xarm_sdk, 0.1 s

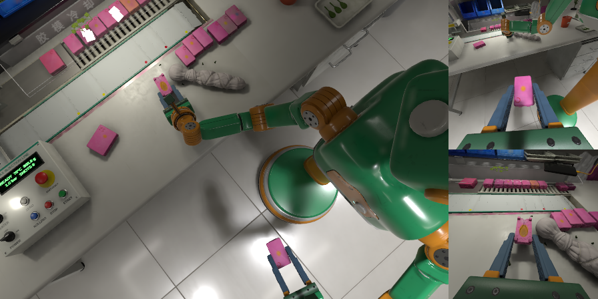R 281 -558 41, -13 -83 -55, -99 16 -1, 37. L 338 26 170, -20 -79 -58, -97 25 0, 39. Camera 354 -160 1004, -10 -14 -99, -77 64 -1
right.set_servo_cartesian([281.4, -557.9, 41.4, -179.3, -56.6, -99.7])
right.set_gripper_position(395)
left.set_servo_cartesian([337.5, 26.0, 170.2, -179.7, -54.6, -104.9])
left.set_gripper_position(415)

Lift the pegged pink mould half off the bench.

right.set_servo_cartesian([281.2, -504.5, 50.8, -179.8, -57.0, -97.7])
right.set_gripper_position(331)
left.set_servo_cartesian([337.5, 26.6, 170.4, -179.5, -54.6, -105.0])
left.set_gripper_position(312)
